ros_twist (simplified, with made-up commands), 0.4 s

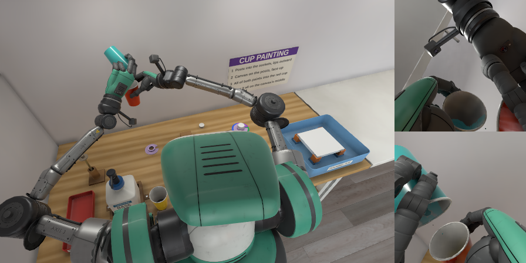R 627 156 361, 1 87 -50, 100 0 1, 53, tips 16 11 125, 24 80 126, 6 79 125, -10 43 55, -22 42 51. L 624 162 474, 98 0 22, 14 78 -61, 51, tips 15 -12 124, 24 -78 126, 7 -79 125, -10 -43 56, -22 -42 51. Base. Camera -125 97 848, 67 -18 -72, -29 -96 -3

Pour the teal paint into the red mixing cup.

right_twist: {linear: {x: 0.000, y: 0.000, z: 0.000}, angular: {x: 0.00, y: 0.00, z: 0.00}}
right_gripper: {position: 0.038}
right_thumb: {thumb_x: 0.000, thumb_y: 0.000, thumb_z: 0.000}
right_index: {index_x: 0.000, index_y: 0.000, index_z: 0.000}
right_middle: {middle_x: 0.000, middle_y: 0.000, middle_z: 0.000}
right_ring: {ring_x: 0.000, ring_y: 0.000, ring_z: 0.000}
right_little: {little_x: 0.000, little_y: 0.000, little_z: 0.000}
left_twist: {linear: {x: 0.034, y: 0.034, z: -0.003}, angular: {x: -0.67, y: 0.69, z: 0.00}}
left_gripper: {position: 0.037}
left_thumb: {thumb_x: 0.000, thumb_y: 0.000, thumb_z: 0.000}
left_index: {index_x: 0.000, index_y: 0.000, index_z: 0.000}
left_middle: {middle_x: 0.000, middle_y: 0.000, middle_z: 0.000}
left_ring: {ring_x: 0.000, ring_y: 0.000, ring_z: 0.000}
left_little: {little_x: 0.000, little_y: 0.000, little_z: 0.000}
cmd_vel: {linear: {x: 0.000, y: 0.000}, angular: {z: 0.000}}
